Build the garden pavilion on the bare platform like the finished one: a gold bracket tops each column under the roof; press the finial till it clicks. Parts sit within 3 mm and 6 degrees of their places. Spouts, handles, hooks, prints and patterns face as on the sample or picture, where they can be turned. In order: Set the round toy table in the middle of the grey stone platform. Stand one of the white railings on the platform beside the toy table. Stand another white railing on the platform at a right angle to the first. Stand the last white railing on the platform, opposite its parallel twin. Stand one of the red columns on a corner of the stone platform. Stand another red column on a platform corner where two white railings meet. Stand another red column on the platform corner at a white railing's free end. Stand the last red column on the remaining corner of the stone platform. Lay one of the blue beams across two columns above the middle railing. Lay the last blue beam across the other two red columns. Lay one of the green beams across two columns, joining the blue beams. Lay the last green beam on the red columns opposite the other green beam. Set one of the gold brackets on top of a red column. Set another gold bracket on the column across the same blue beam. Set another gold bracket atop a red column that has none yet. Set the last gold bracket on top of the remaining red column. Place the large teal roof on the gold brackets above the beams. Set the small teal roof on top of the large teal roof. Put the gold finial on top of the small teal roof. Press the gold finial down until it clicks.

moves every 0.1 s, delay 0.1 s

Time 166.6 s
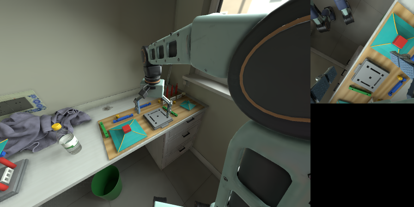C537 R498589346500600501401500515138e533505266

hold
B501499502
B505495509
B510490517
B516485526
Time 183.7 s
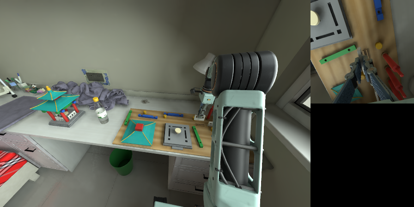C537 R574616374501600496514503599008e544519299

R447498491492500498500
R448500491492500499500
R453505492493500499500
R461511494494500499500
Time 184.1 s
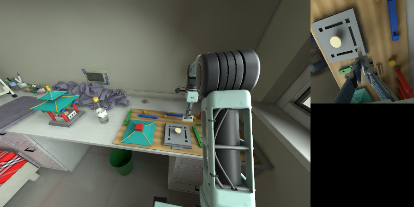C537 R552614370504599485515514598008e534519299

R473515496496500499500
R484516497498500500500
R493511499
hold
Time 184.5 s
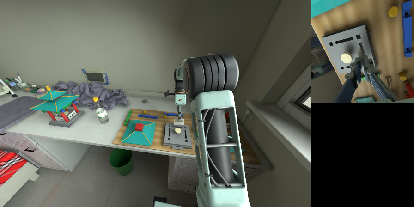C537 R539621368506597479515520597008e529522302

hold
hold
R500506499
R500511499
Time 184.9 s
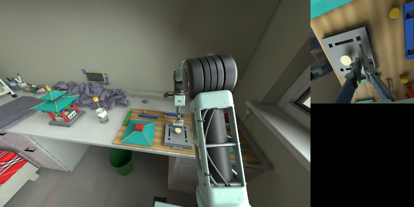C537 R539622368506598479515520597008e529522302

R499510499
R499506500
R500504501
R500503502
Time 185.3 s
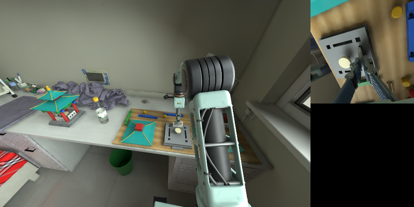C537 R539625368506598479515520597008e529522303

hold
R499503502
R498503501503500500500
R498503499505500500500
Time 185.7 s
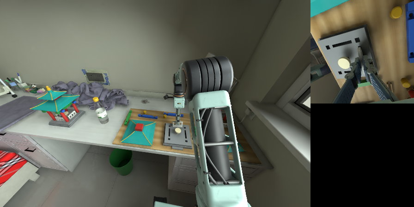C537 R538626369505598479515520597008e529523303

R499503497508500501500
R500502496510500503500
R501503496511500504500
R501504495511500503500
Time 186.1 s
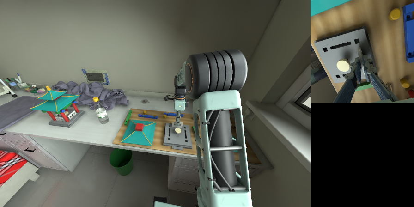C537 R538627367503599490515509598008e530518297

R501506497507500501500
R500506499
R500505500
hold
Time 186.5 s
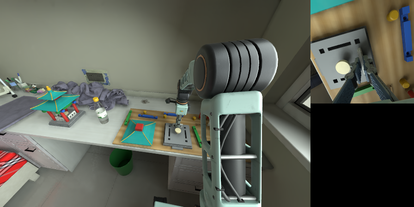C537 R539629366500600501514499599008e531514291

hold
R500502500
R500500500500501500518
hold
hold
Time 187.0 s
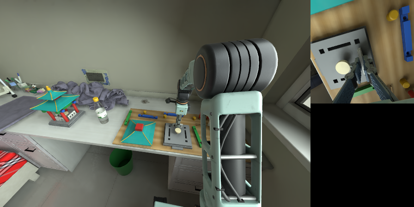C537 R539629366500600501515499599014e531514291

hold
hold
hold
R500498500
R500487500
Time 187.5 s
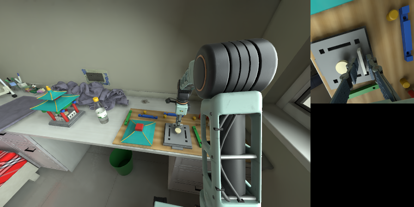C537 R539629366500600501515499599026e531514291

R501475500
R505466500
R511464501
R523471503
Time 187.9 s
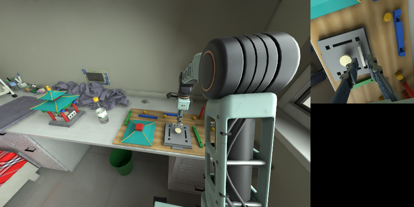C537 R540617366500600501515499599026e532512287

R534482504499499500500
R544495505
R549503505
R551507505
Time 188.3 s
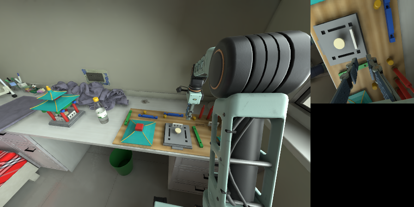C537 R556611368500600500514500599026e536512287

R551507506
R552508506500500500500
R552508505
R552507505
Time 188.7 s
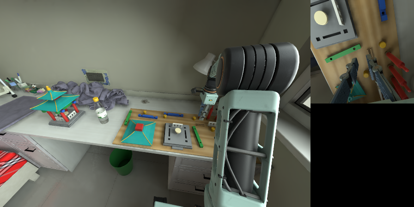C537 R578614370500600500514500599026e543516294

R551508505
R545511505501499500500
R537514504
R526516503
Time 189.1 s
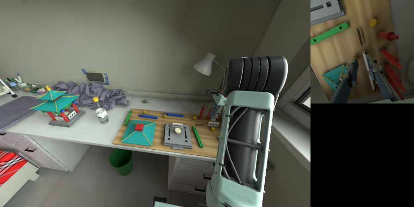C537 R599618372499600500513500599026e553522301

R516516502
R506509501
R502503500
hold
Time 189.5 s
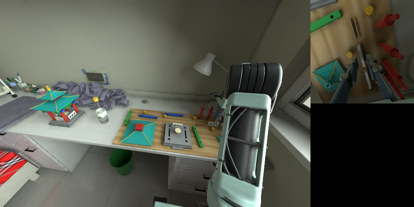C537 R605623373500600500513500599026e558526305

hold
R499510500500501500500
R498519499
R498521500499501500500
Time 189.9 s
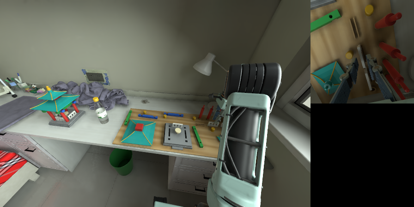C537 R605626373500600500514500599026e558526305

R499516500
R500510500
hold
hold
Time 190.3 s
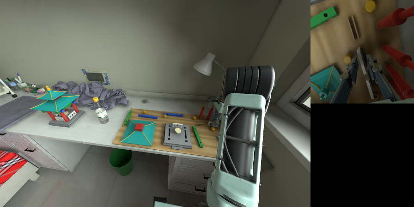C537 R604632373500600500515500599026e558529307

R500499500501500500475
hold
R500500500500500500500
hold
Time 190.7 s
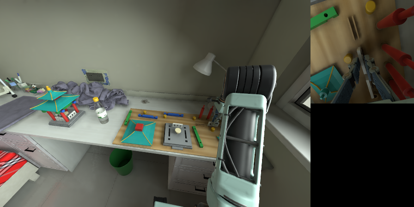C537 R604632373500600500515500599010e558528307

hold
hold
R500499500
R500492500
R499482500
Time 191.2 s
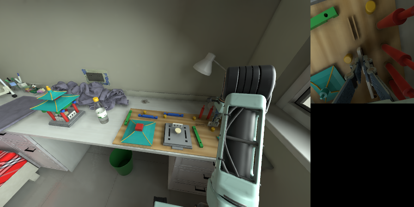C537 R604631373500600500515500599008e558528306

R497471499500498500500
R495466498500495499500
R489470496500491499500
R482480493500487498500
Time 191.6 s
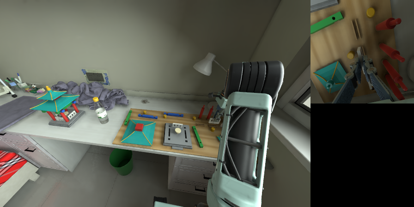C537 R603619372501600501509499600008e555523301

R479491492500484498500
R478496492500482498500
R478500492499482498500
R477500492499482497500
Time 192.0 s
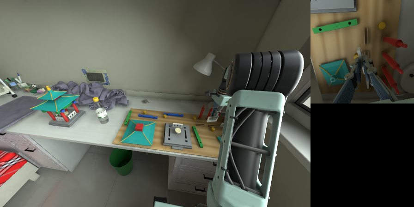C537 R594615369504600502485499599008e550517295

R476500492499481497500
R477499491499482497500
R477499491499482498500
R477499491499482498500
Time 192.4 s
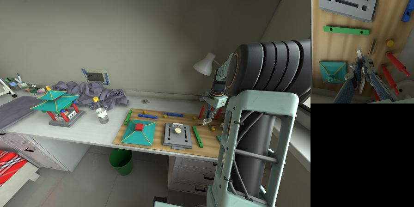C537 R585615366508600502461501592008e546514290

R477499492499482498500
R477499491498482497500
R478500491498482497500
R477500492498482497500
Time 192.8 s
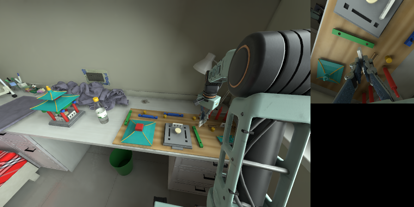C537 R575615362512599503438505578008e543510283

R477499492498482497500
R478499492498482497500
R477500491498482498500
R477500491497482497500
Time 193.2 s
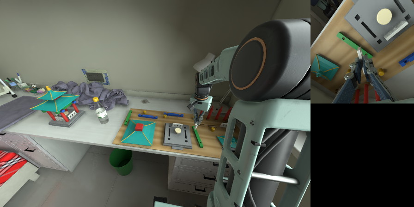C537 R565614358516599504419510558008e540508278

R477499491497482497500
R478500492497483497500
R478505492497483497500
R481511493497485497500
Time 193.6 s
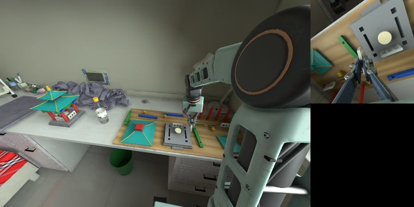C537 R555614354519598505407516534008e538506273

R485516494498488498500
R491516496499493499500
R495511498499496500500
hold
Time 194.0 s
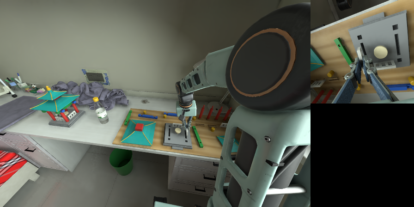C537 R548621352522597506403521516008e536506274

hold
hold
R501505501
R501510501499500500500
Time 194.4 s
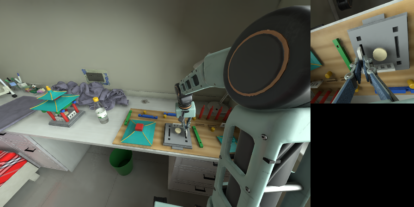C537 R548621352522598505403521515008e536507274

R501510501
R500506500
R499504500
R498502500
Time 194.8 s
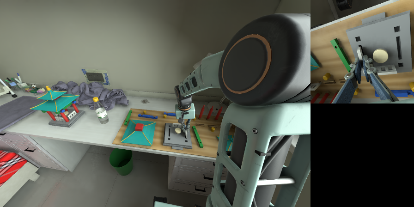C537 R548625352522598504403521514008e536507277

R497502500
R498502499
R500503498500500502500
R501503498499500505500
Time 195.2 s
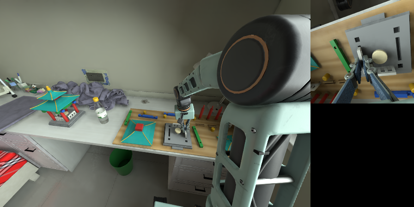C537 R547625352522597504403521514008e536508277

R502504498498501508500
R504503501498501510500
R505503501497500512500
R505505501497500512500
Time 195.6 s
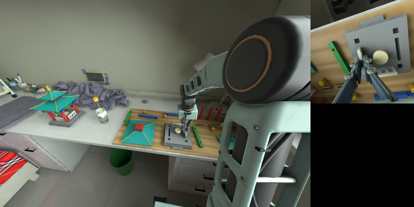C537 R549627352509600501401509515008e540508279

R503506501498500507500
R501506501
R500504501500500500500
hold
